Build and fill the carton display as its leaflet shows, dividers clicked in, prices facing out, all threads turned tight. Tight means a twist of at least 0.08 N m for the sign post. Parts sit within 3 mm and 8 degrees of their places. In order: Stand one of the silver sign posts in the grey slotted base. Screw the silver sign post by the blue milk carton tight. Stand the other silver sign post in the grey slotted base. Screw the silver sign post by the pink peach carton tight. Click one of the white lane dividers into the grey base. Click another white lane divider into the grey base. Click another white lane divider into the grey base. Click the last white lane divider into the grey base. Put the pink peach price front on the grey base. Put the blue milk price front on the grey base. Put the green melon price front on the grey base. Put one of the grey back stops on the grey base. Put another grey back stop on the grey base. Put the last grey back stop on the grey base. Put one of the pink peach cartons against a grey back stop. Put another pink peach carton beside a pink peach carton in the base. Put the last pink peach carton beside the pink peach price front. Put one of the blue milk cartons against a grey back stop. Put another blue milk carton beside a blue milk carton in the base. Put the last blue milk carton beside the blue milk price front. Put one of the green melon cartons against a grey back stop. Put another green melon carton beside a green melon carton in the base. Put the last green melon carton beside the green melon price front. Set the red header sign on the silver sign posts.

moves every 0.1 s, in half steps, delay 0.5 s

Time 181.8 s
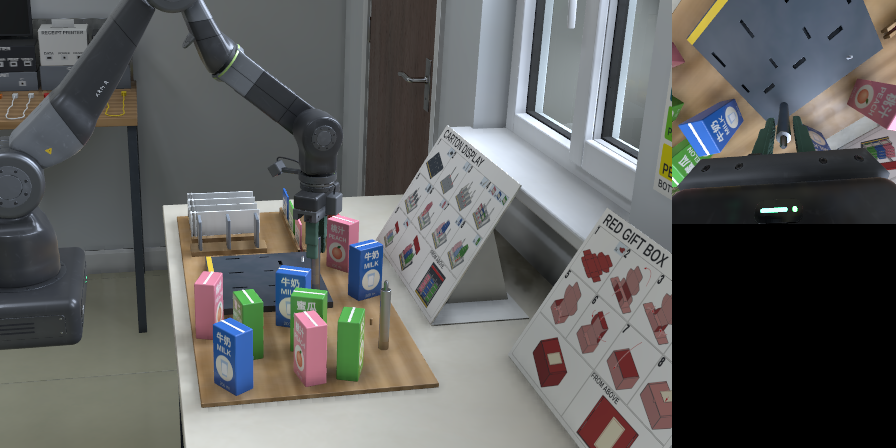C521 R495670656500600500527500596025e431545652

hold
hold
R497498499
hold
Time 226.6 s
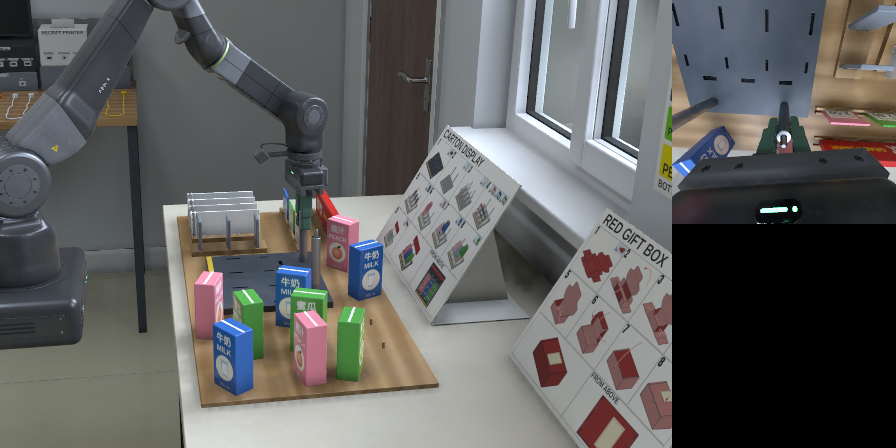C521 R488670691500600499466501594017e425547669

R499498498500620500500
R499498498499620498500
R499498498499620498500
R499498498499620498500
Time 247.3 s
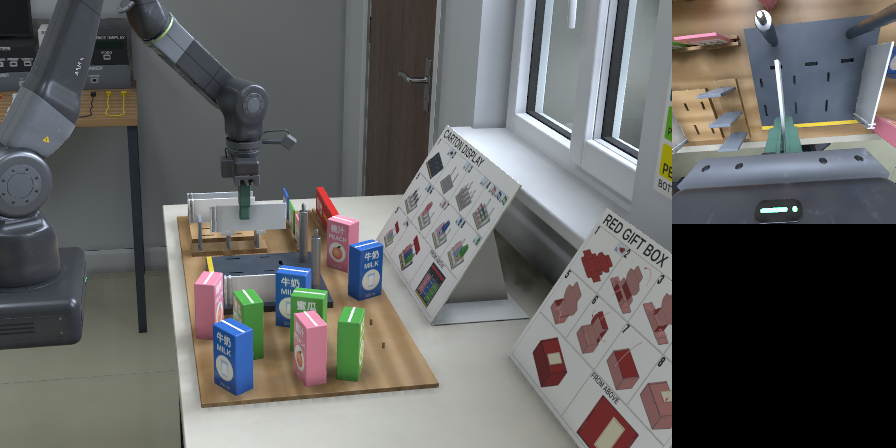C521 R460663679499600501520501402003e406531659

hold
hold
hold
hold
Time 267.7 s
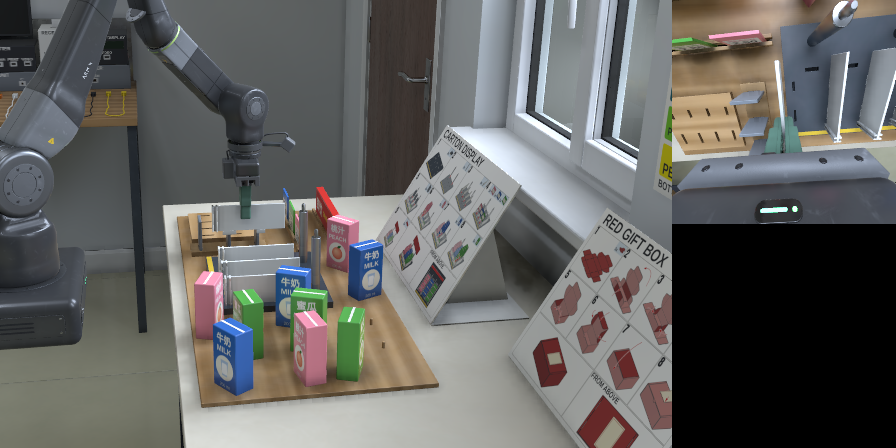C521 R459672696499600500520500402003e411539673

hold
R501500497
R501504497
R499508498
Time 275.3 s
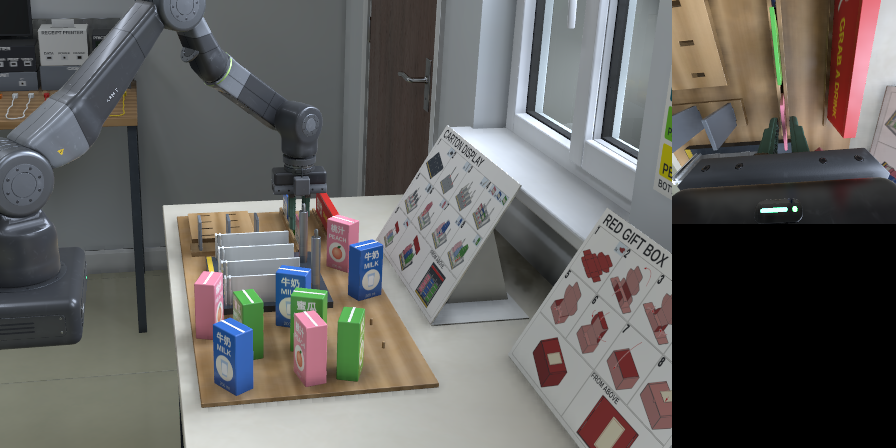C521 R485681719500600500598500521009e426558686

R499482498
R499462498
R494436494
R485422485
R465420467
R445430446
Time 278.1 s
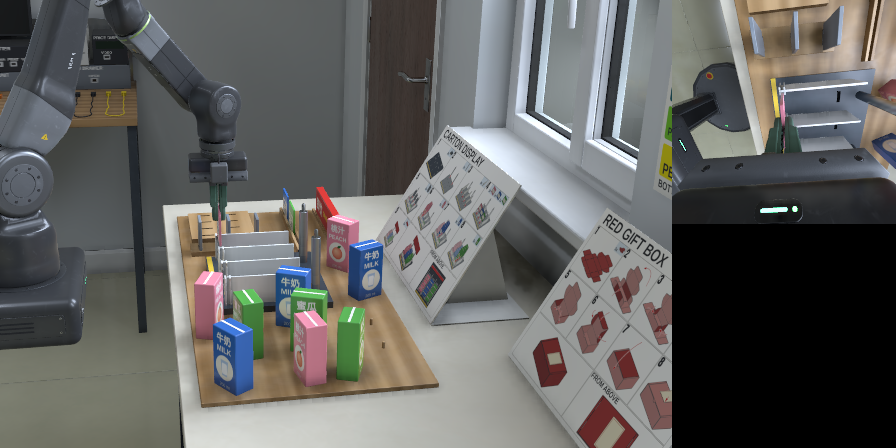C521 R447664682500600500598500520003e399529661

R499532498
R499540498
R499542498
R499540498
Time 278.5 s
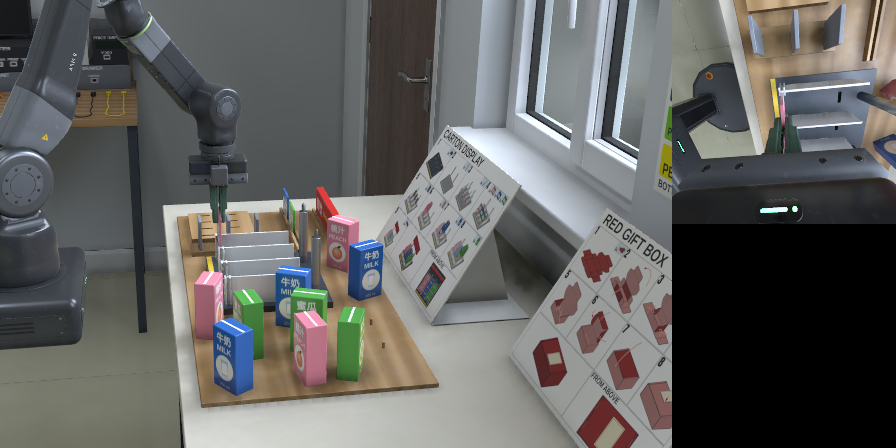C521 R447664682500600500598500520003e399529661

R499532498
R499518498
R499506498500500500500
hold
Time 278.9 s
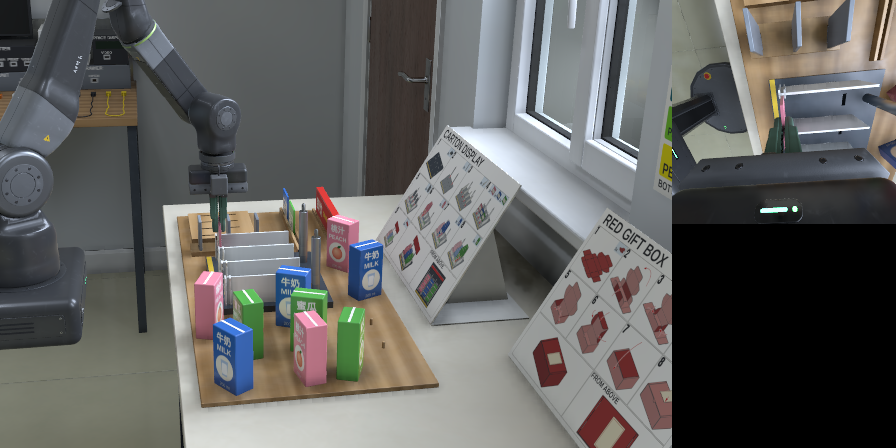C521 R447671682500600500598500520003e404533666

hold
R499498498
hold
hold
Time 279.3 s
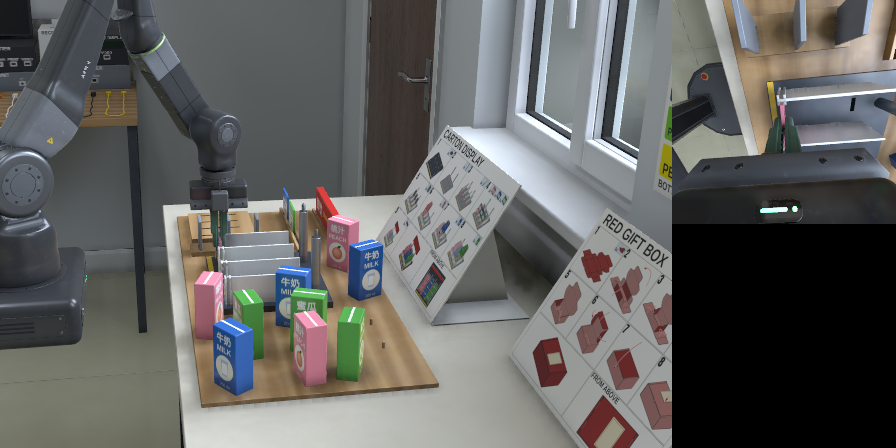C521 R447677682500600500598500520003e408536669

hold
R499500498500500500522
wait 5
R497488499
R497462499
R502444508
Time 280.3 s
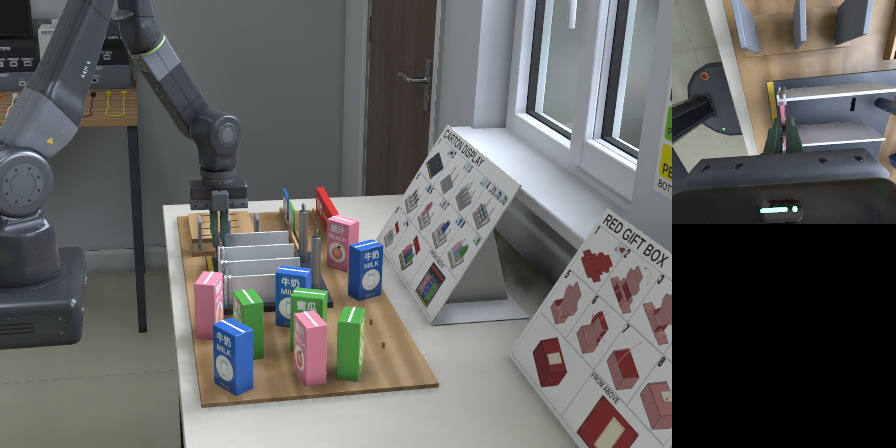C521 R447677682500600500598500520024e408536669

R510448531
R521464562
R534478598
R542488621
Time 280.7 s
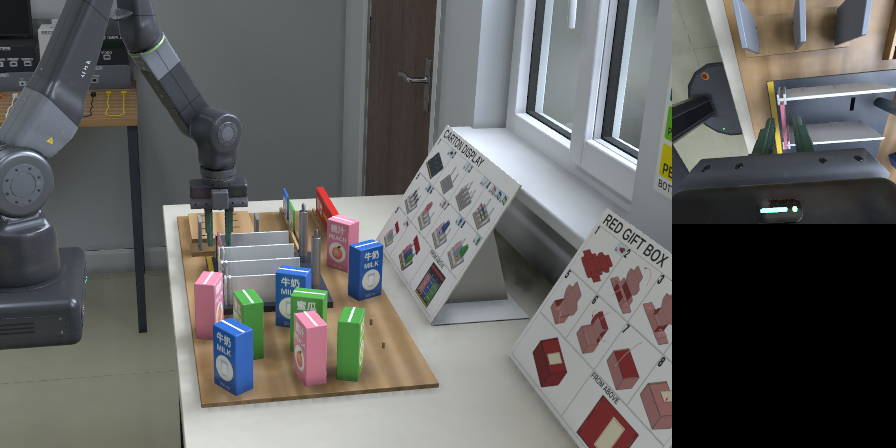C521 R447674682500600500598500520025e405534667

R546494630
R546498630
R545498629
R545500629
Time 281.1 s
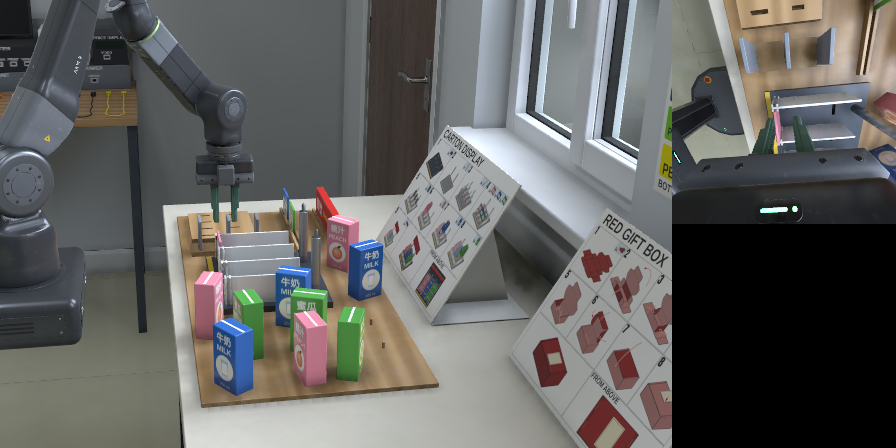C521 R451665695500600500598500520025e402533668

R546500630
R545504629502498499500
R544510624
R538518609
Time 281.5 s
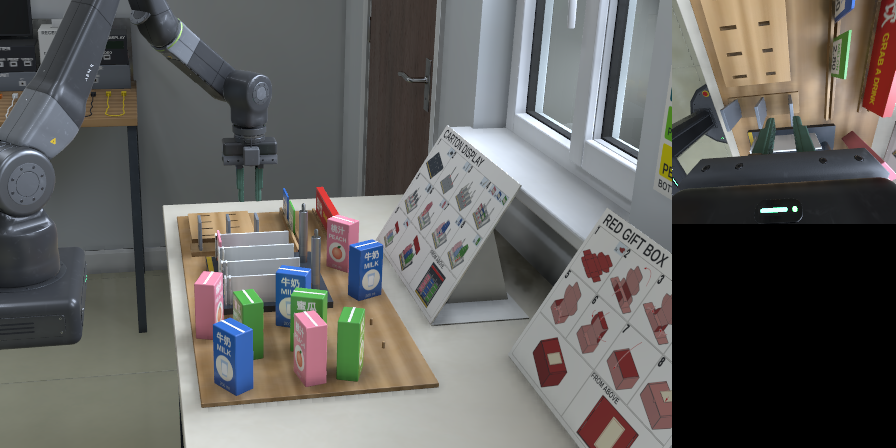C521 R461665723500600499598501520025e407543683

R527528577
R515528542
R504514516
hold
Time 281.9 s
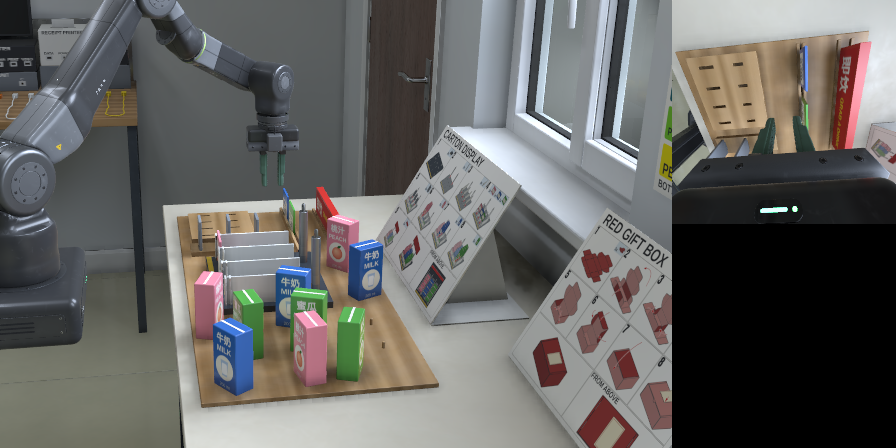C521 R470666748500600499598501521025e411554694

R499498498
hold
R501506497500500500490
R501524497
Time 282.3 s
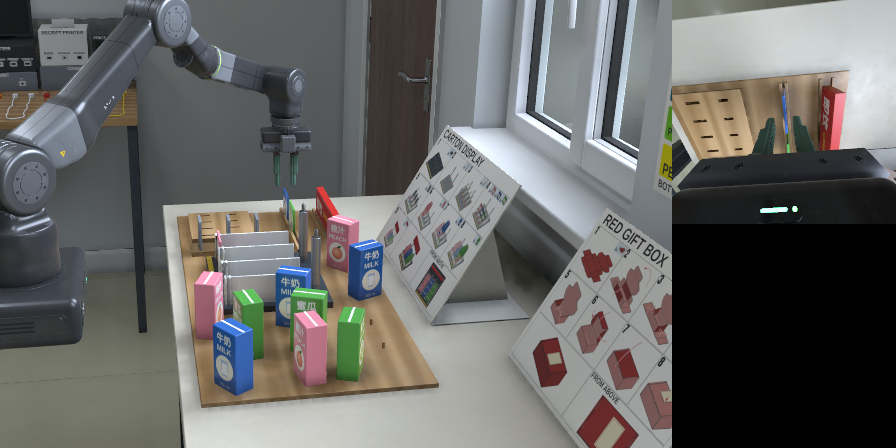C521 R475671763500600499598501521025e416569705

R501538497
R498542497
R499532498
R498516497
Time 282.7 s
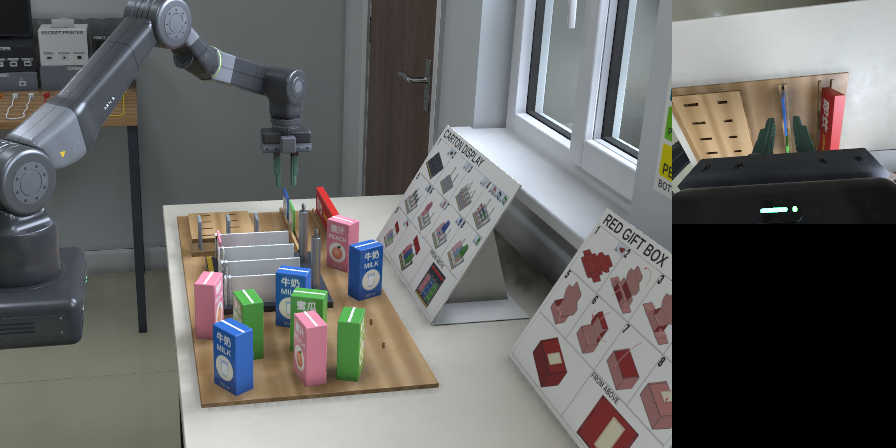C521 R475672763500600500598500521025e416570706

R499502498
hold
hold
hold
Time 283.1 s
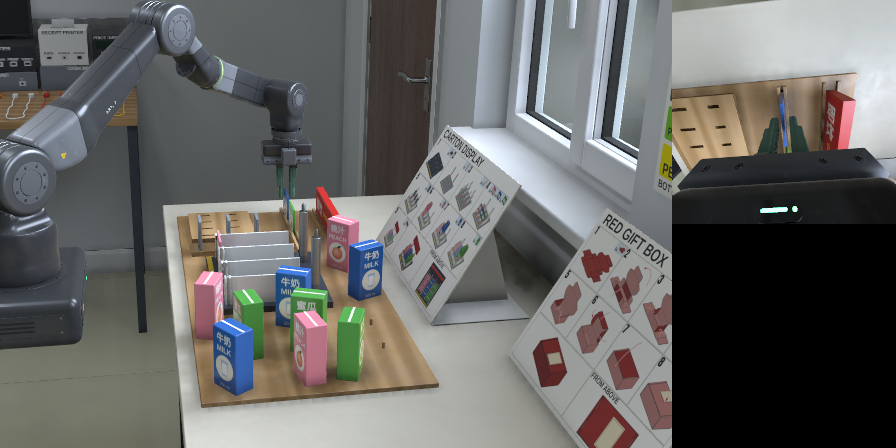C521 R475680763500600500598500521015e418575708

hold
R499498498500500500485
hold
hold
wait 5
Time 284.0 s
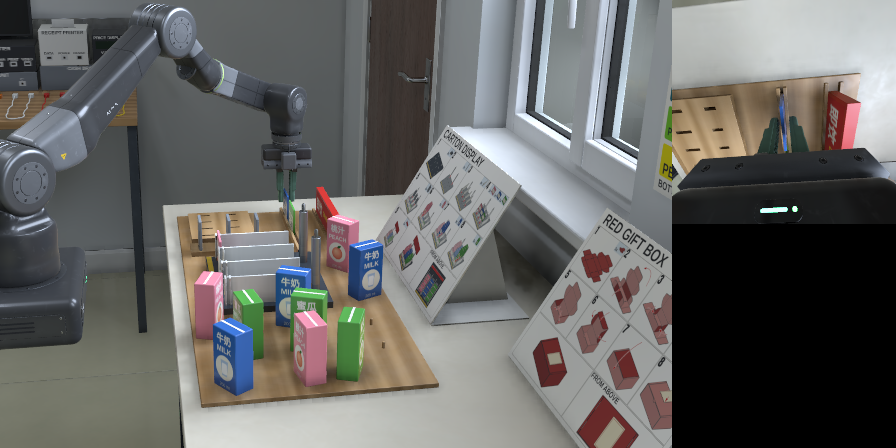C521 R475681763500600500598500521014e418575708

R498480497
R498460497
R498434492
R496416484
R490408462
R483418436
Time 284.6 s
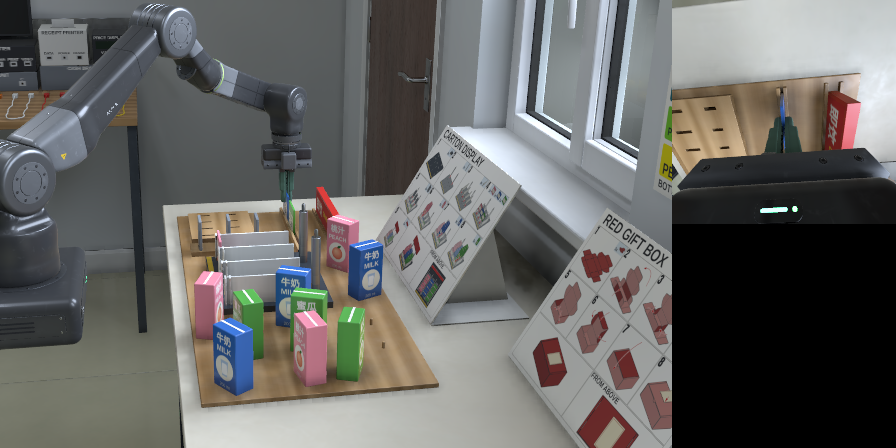C521 R475681763500600499598501521003e417574707

R475438406
R470456386
R466476374
R465488373
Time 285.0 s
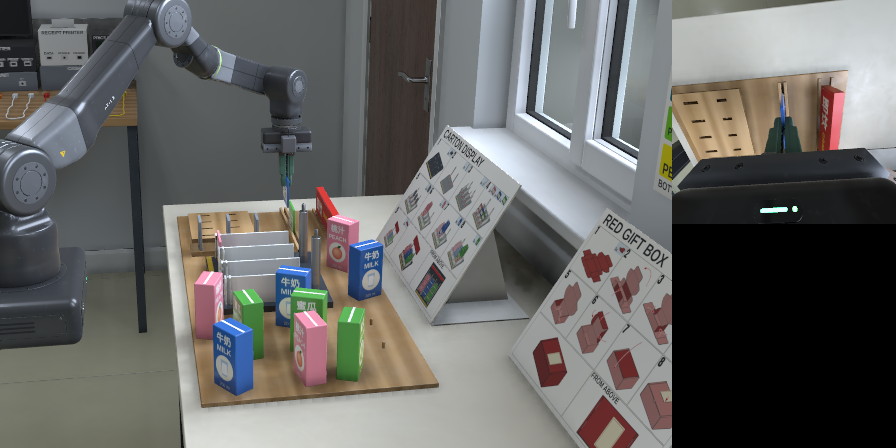C521 R475666761500600500598500521003e414564702

R466496370
R466498370
R464500371
R465498373
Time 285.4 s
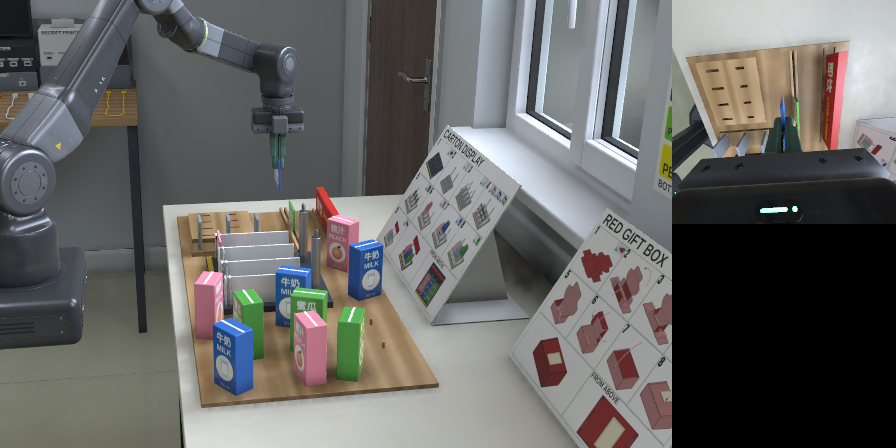C521 R470654740500600500598500521003e408546686

R467498372
R466500370
R466502370
R467506376
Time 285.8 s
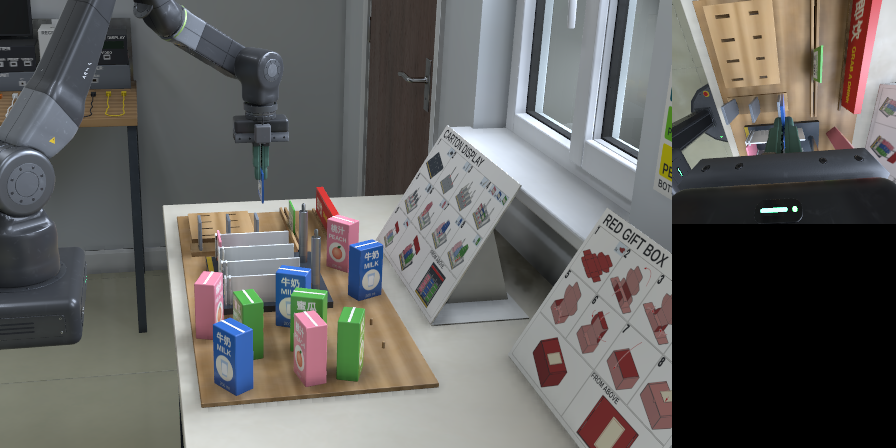C521 R463654713500600500598500521003e403534671

R471512395
R478520420
R489532456
R497538486500502500500
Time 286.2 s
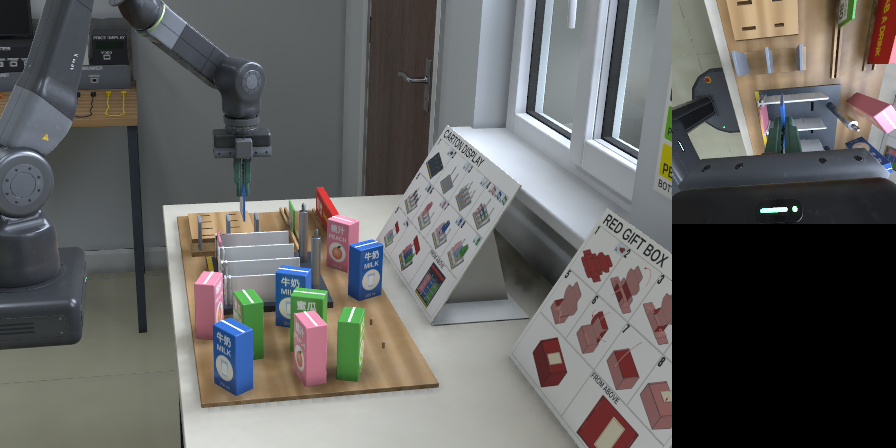C521 R456654685500600500598500521003e397527656

R499528498
hold
hold
hold
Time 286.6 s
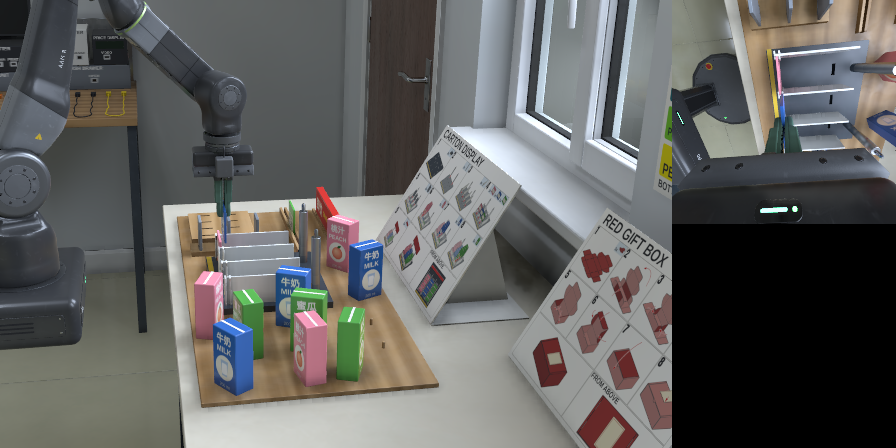C521 R450657665500600500598500521003e397526650

hold
hold
R500500500
hold
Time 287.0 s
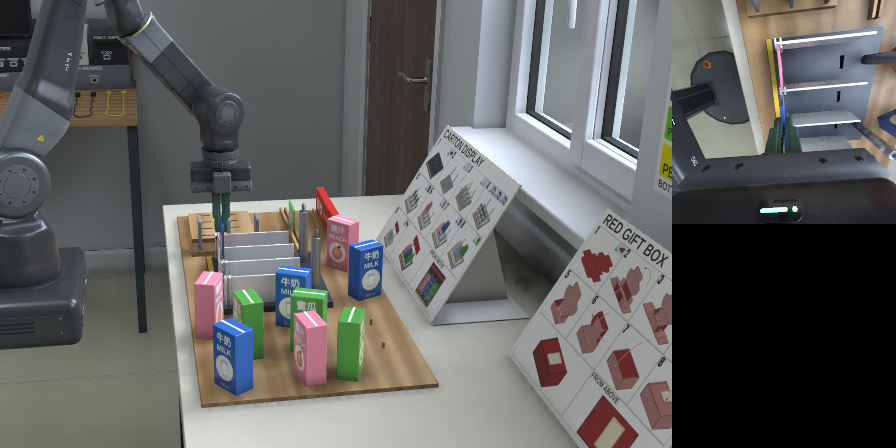C521 R450662664500600500598500520003e400527652

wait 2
R498500501
R500502500
R500506500
R500508500
R499510498
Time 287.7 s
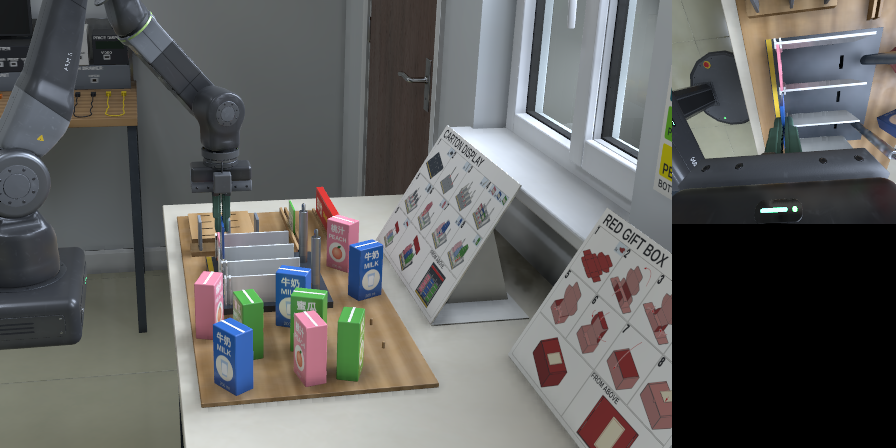C521 R450662665500600500598500520003e400527652

hold
hold
hold
R497516499
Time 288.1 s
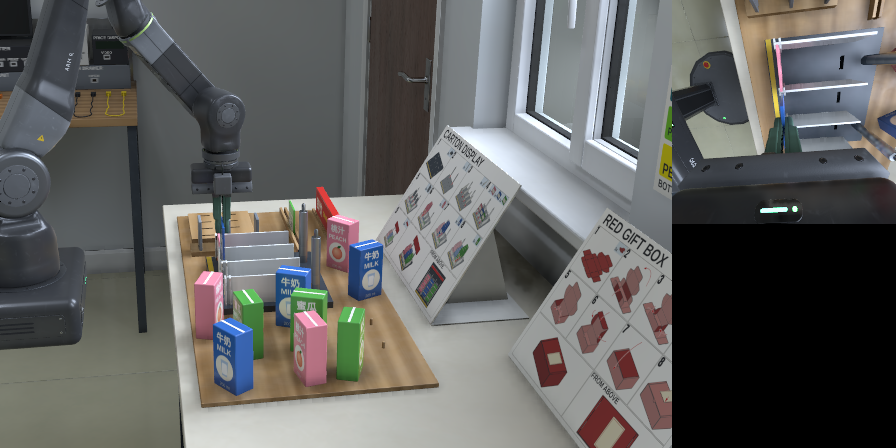C521 R450664665500600500598500520003e401528653

R498532501
R500542500
R499542498
R497540499
R497532499
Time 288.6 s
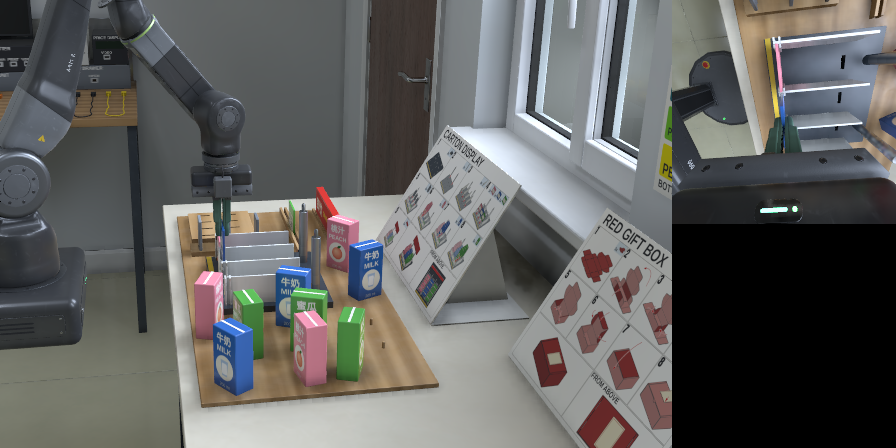C521 R450665665500600500598500520003e403528654

R499518498
hold
hold
R497500499500500500522
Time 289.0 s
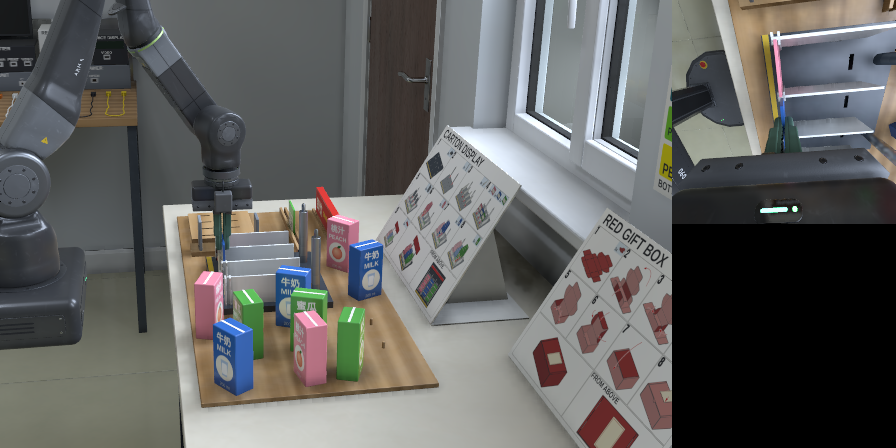C521 R450673665500600500598500520003e408532657

hold
hold
R500500500
R500494500
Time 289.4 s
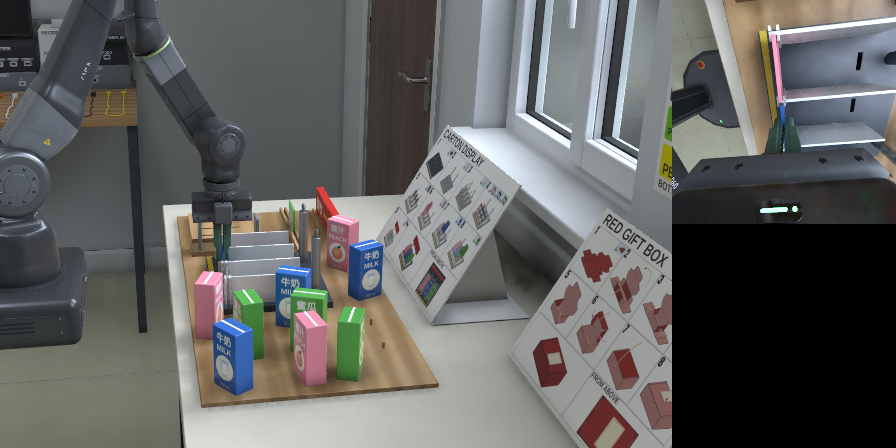C521 R450677665500600500598500520003e412534660

R499472498
R501448502
R506446519
R516458544
R532474581
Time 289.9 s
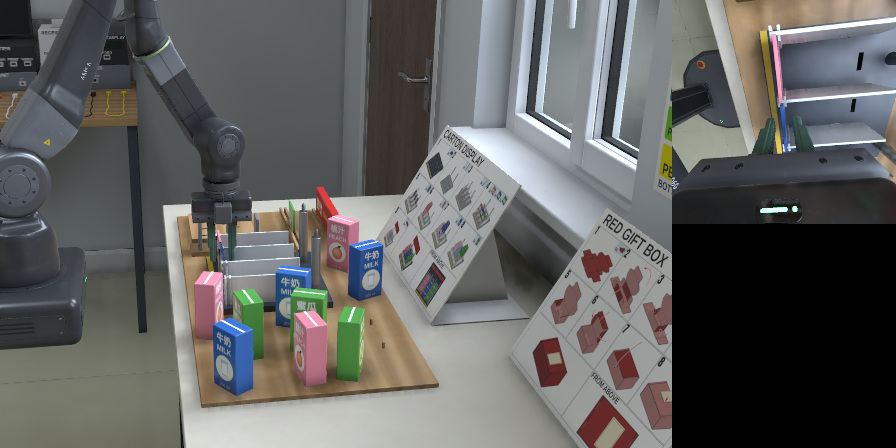C521 R450677665500600500598500520025e412535660

R541484610
R546492623500498500500
R547496625
R547498625
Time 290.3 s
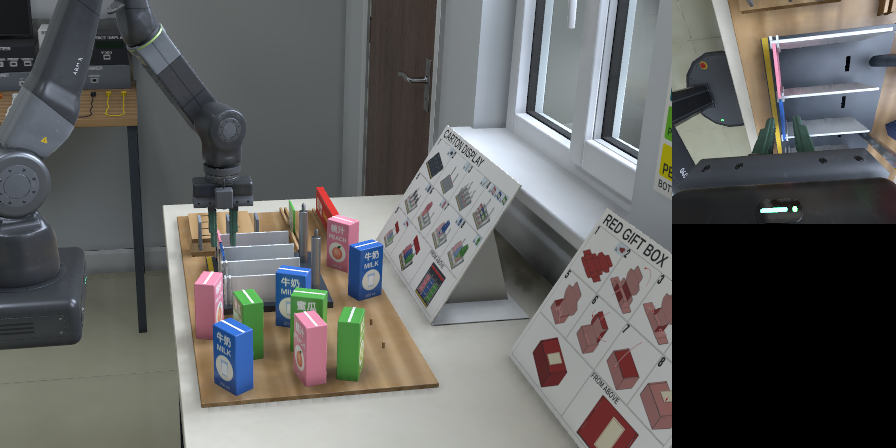C521 R451669666500600500598500520025e406530656

R547498625
R547500625
R546504623
R547510620
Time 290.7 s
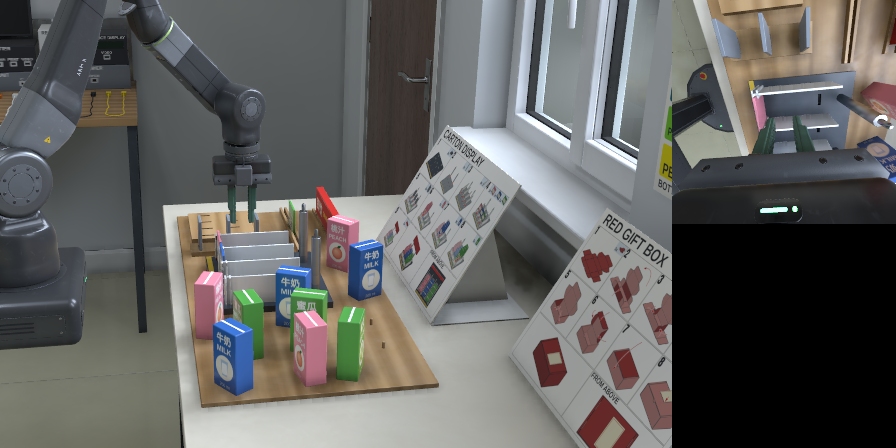C521 R461665691500600499598501521025e408536669

R544516611
R532526581
R517530548
R506518519
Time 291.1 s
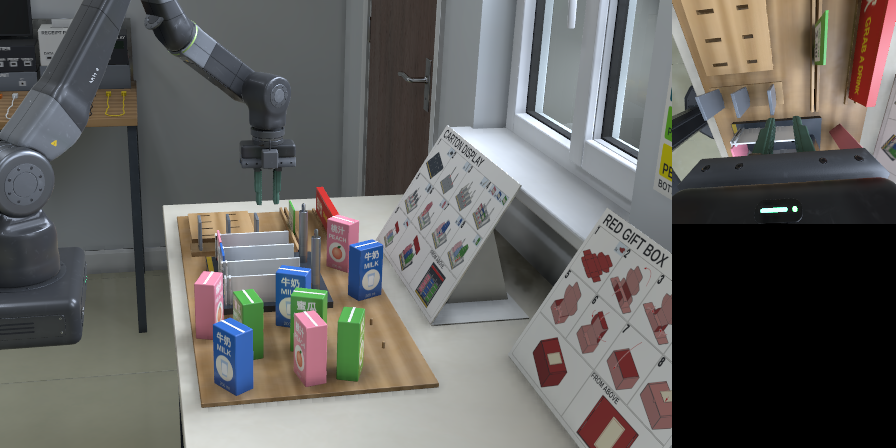C521 R471665719499600499598501521025e414547683

hold
R499498498
hold
hold
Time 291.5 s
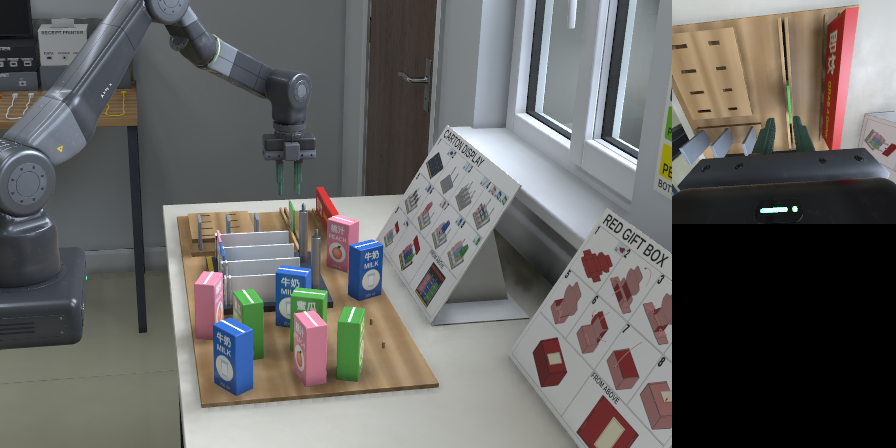C521 R479670740499600499598501521025e419560694

hold
R498498497
R497496495
hold
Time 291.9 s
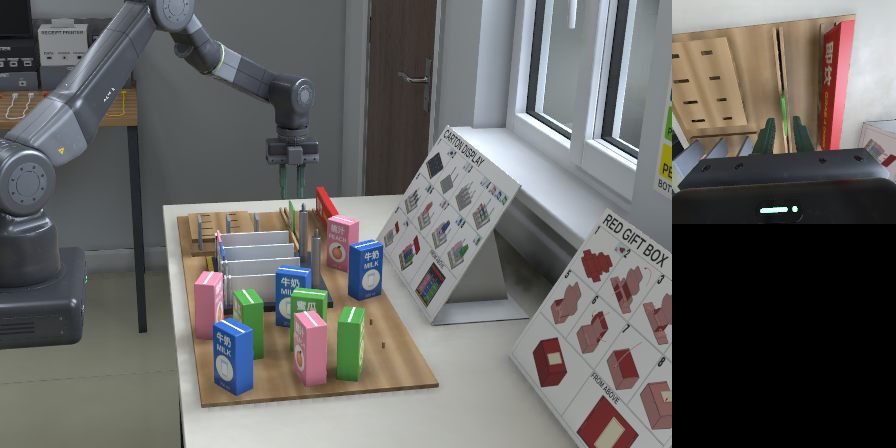C521 R480672742500600500598500521025e419560695

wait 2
R501518497500500500490
R501538497500502500500
R499546498
R499538498
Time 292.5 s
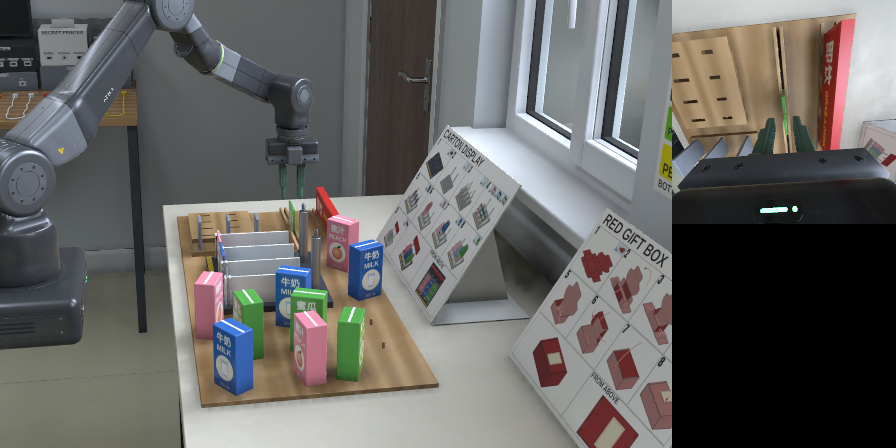C521 R480671741500600500598500521025e419560694

R498520497
hold
R499498498
hold
hold
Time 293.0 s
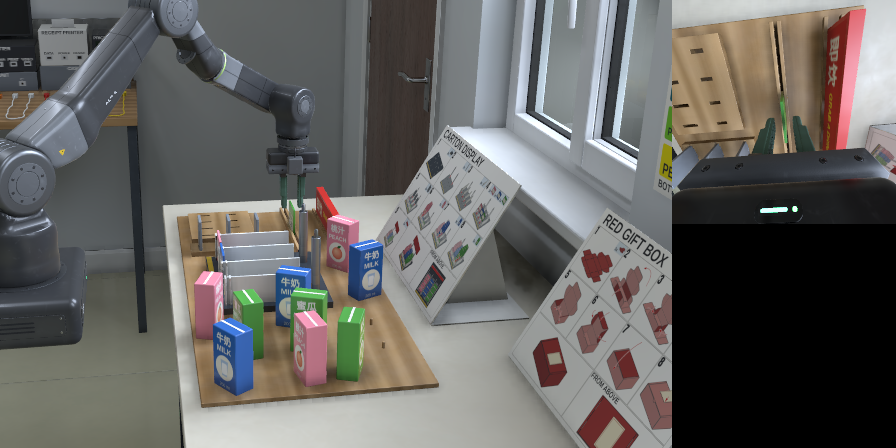C521 R480679741499600500598501520021e421565697

hold
R497498499500500500485
hold
hold
hold
